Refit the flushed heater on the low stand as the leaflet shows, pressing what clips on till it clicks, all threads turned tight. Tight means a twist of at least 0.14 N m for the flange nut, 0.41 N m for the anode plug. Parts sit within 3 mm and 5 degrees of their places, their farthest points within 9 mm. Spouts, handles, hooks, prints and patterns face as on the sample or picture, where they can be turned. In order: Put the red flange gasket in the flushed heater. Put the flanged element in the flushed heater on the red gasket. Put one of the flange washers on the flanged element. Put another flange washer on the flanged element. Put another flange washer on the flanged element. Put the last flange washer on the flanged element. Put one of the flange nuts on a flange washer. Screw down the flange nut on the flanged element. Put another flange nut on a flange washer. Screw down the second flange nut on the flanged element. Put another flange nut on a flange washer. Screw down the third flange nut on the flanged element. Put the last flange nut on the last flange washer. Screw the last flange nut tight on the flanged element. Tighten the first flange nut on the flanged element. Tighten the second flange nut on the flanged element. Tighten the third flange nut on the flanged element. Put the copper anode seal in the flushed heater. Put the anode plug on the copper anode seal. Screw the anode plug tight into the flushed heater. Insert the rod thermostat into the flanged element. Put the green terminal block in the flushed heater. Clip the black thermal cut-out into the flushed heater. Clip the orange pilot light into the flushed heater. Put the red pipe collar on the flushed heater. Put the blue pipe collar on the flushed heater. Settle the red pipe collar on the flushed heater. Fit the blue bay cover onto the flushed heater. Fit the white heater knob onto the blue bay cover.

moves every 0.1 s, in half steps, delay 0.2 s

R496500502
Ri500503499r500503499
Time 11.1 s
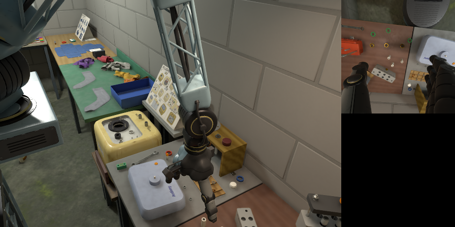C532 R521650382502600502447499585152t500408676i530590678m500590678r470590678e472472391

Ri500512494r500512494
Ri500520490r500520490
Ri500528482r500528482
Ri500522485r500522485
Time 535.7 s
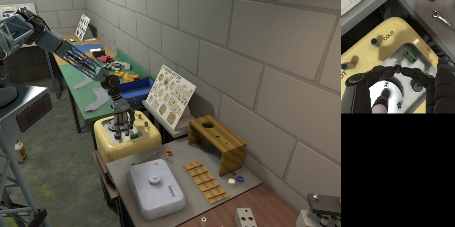C532 R444706556535593486474495403014t500480658i530608670m500517662r470594676e350565534

R504516507501474502500
R505516509501474502500
R502516508500478500500
R501512506500482500500
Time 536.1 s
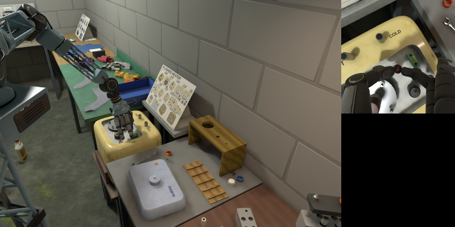C532 R445709556537593493494495400014t500479658i530608670m500517662r470594676e354561535

R498510505500486500500
R498506505501492502500
R496504505500496500500
hold
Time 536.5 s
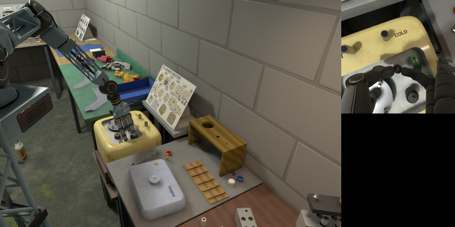C532 R445711556537593498507495400014t500479658i530608670m500517661r470594676e358558536

R496504505
hold
hold
hold
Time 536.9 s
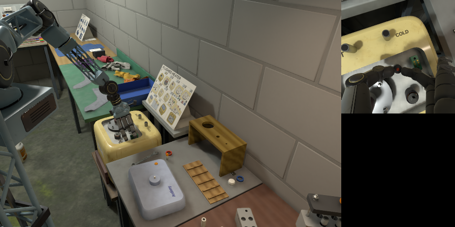C532 R445711556537593498508495400014t500479658i530608670m500517661r470594676e358556536

hold
hold
hold
hold
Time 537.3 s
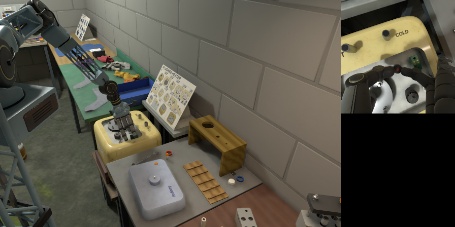C532 R445711556538593499508495400014t500479658i530608670m500517661r470594676e356556535

hold
R499506503
R499508503497502499500
R499510503496502497500
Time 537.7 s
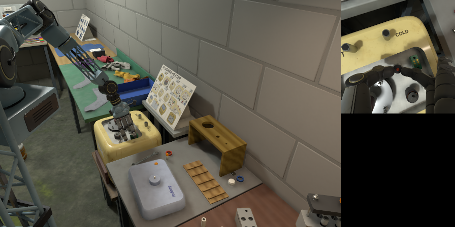C532 R445710556538593499508495400014t500479659i530608670m500517661r470594676e356555535

R499510503495502496500
R499508503495504496500
R499508503
R500508504498502496500
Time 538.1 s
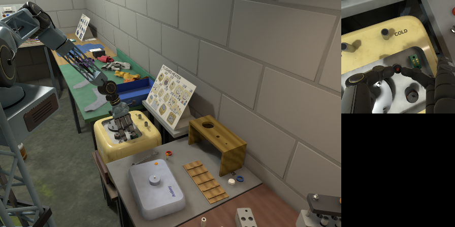C532 R444711556539592496507493401014t500479659i530608670m500517661r470594676e352559535

hold
hold
hold
hold
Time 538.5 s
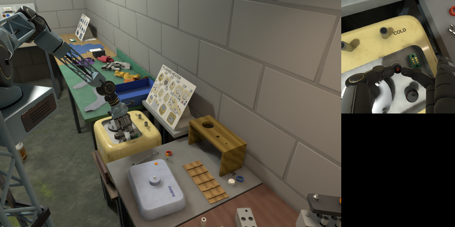C532 R444711555541591494506491401014t500479659i530608670m500517661r470594676e348563534

hold
hold
hold
hold
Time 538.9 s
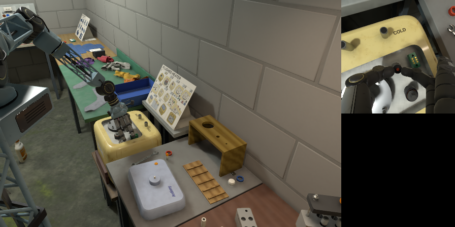C532 R443711555542591494506491401014t500479659i530608670m500517661r470594676e350564534

hold
R501506506
hold
hold
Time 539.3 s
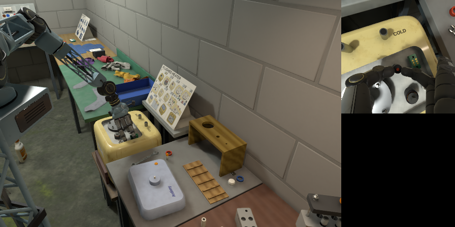C532 R444712555541591494506491401014t500479659i530608670m500517661r470594676e351565535

hold
hold
hold
hold
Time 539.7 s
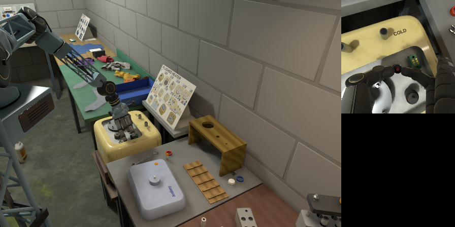C532 R444712555541591494506491401014t500479659i530608670m500517661r470594676e350564534

hold
hold
hold
hold
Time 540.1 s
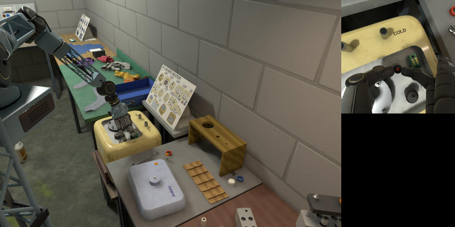C532 R444712555541591494506491401014t500479659i530608670m500517661r470594676e349564534

hold
R504506507
hold
hold
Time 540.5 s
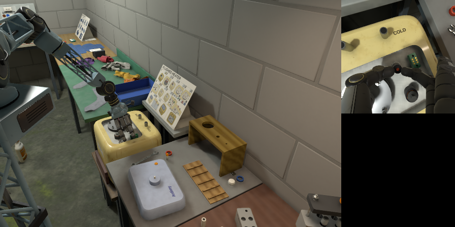C532 R443711555541591494506491401014t500479659i530608670m500517661r470594676e350564534

hold
hold
hold
R503506510
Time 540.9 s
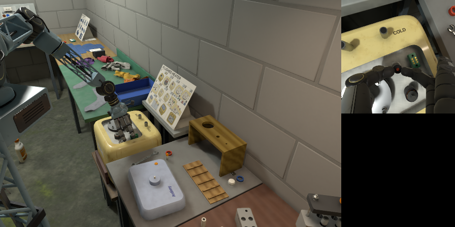C532 R443711555541591494506491401014t500479659i530608670m500517661r470594676e351564534

R501506511
R501506511
hold
R499506507t500514492m500474481
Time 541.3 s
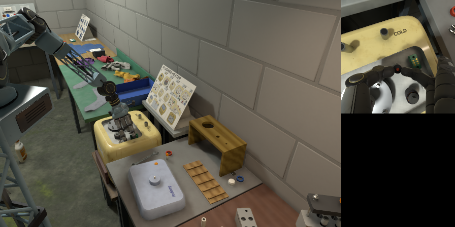C532 R444712556541591494506491401014t500479659i530608670m500517661r470594676e351565535

hold
hold
Rt500516491m500476483
Rt500517489m500478486
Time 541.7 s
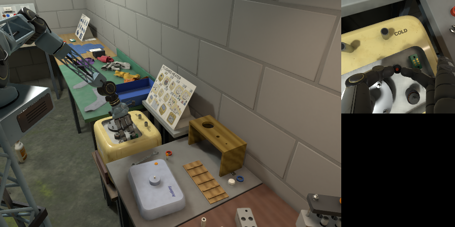C532 R444712556541591494506491401014t500478660i530608670m500515659r470594676e350565534

Rt500517488m500485493
Rt500516489m500492501
R504508507t500510494m500496503
Rt500501500i500517487m500509510r500531481
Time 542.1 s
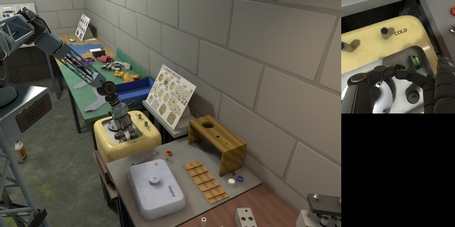C532 R444712556541591494506491401000t500483658i530608670m500502650r470594676e351565534

Rm500505508
Rt500502499m500505505
R504508507498500501500t500504498i500504496m500497499r500505496
Rt500504499i500499501m500497498r500496503
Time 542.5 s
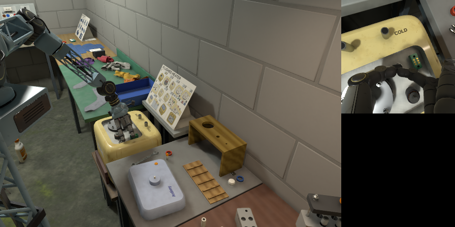C532 R444712556541591494506491401001t500484657i530620661m500508659r470619662e351566534

Ri500498502r500494505
R500504504t500501500i500501499m500499500r500498501
R500502504500498500500t500499500i500502498m500501500r500503497
R501498506i500502498m500502501r500505496
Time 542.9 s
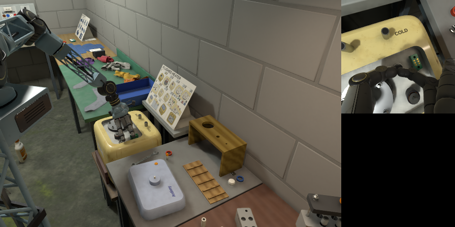C532 R444712556541591493506490401000t500486657i530619662m500507658r470618662e351566534

R502488508t500495500i500504497m500507501r500505496
R504480507502498504500t500492501i500504497m500510501r500503497
R504472507502494512500t500489501m500513501r500502498
R506468506502492520500t500488502m500513501
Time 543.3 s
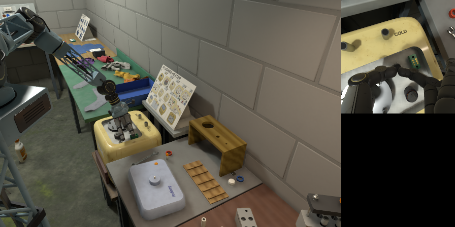C532 R444710556541591494507490401004t500484657i530622659m500511659r470623658e351564535

R506468506501488527500t500492501i500501499e639330494
R505470504501484531500t500496500m500505500e653340484
R506468506502484533500e660346471
R504466507500484534500e655362462
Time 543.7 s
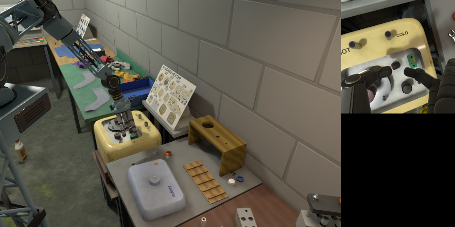C532 R444703556528596498516493402029t500473658i530623659m500525660r470624657e367548536

R501470506500486530500e637380459
R498476505500488525500
R495482503499492519500
R492486502500494512500i500502498
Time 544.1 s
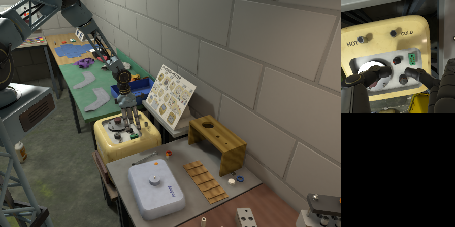C532 R446696556507600500528498404030t500472658i530623658m500526660r470624657e389532533

hold
hold
R477492496
R475490496499500498500i500503497
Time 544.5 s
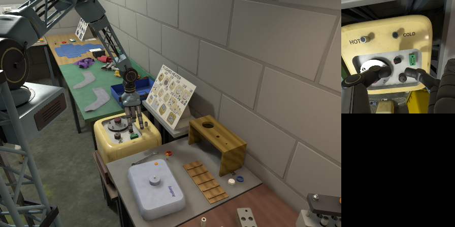C532 R448695557499600500532501405030t500472658i530623659m500526660r470624657e395525531

R473490497
hold
Rt500499501m500501501
Rt500490510m500511509
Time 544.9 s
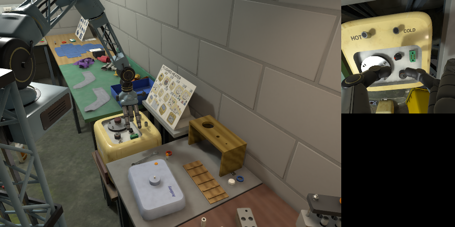C532 R444693556500600501532501405030t500472658i530623659m500526660r470624657e391521530

Rt500470520m500532519
R508510507t500451519m500549518
Rt500449510m500552508
Rm500535500
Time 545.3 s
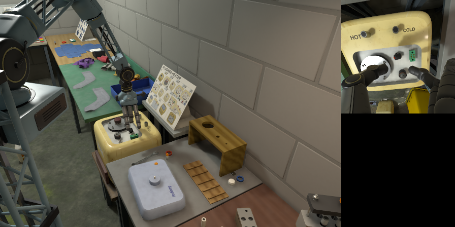C532 R444693556500600500532500405066t500456672i530623659m500545675r470624657e392522530

Rt500478496m500518497
hold
hold
R492500502499494498500t500500499i500502498m500498500
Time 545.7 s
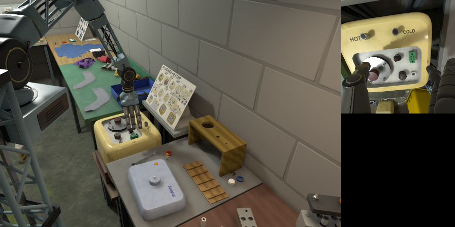C532 R446694556500600500532500405152t500411677i530623659m500589678r470624657e393523530

R489498501499484498500t500505500m500494500
R489498501499468498500t500508500m500490500
R490498503501454497500t500510500m500489500
R496502505501442497500t500510500m500490500
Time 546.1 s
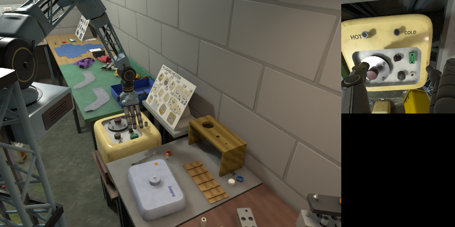C532 R445693556500600500539500408150t500412676i530622660m500585678r470624657e392521530

R498502505503436496500t500509500m500490500
R497502504503432496500t500507500m500489500
R496502505504432498500t500506499m500489500
R493504504504432498500t500506499m500489500
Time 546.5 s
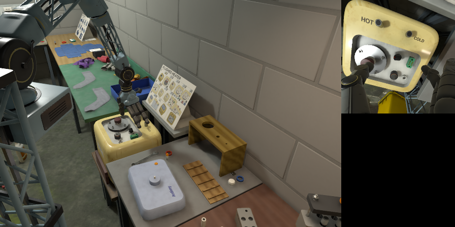C532 R445692556502600503574500433126t500423677i530622660m500572678r470624657e397518528

R496506505504432498500t500507499m500489500
R495506503504432498500t500508500m500488500
R495508503503432501500t500509500m500488500
R496508505504432503500t500509500m500488500
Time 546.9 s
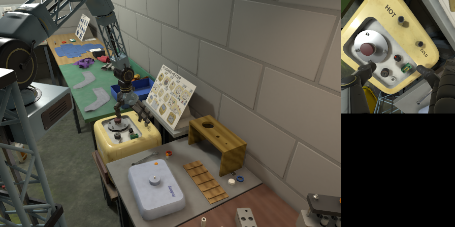C532 R445693557502600507597499478105t500430676i530621660m500559678r470624657e406515525

R497508504504434503500t500509500m500489500
R497508504505434502500t500509500m500488500
R495508503504432503500t500509500m500488500
R495508503504432503500t500509500m500488500
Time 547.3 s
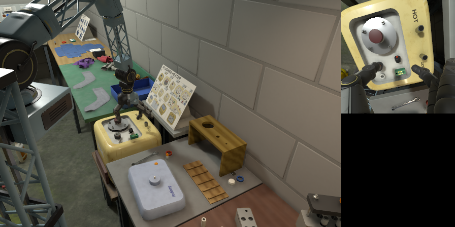C532 R445693557498599510596500527082t500440676i530621660m500545678r470624657e417515521

R497508504502432504500t500509500m500488500
R496510502503432505500t500510500m500489500
R496508502503434505500t500511500m500495500
R497508504503434505500t500512500m500496500
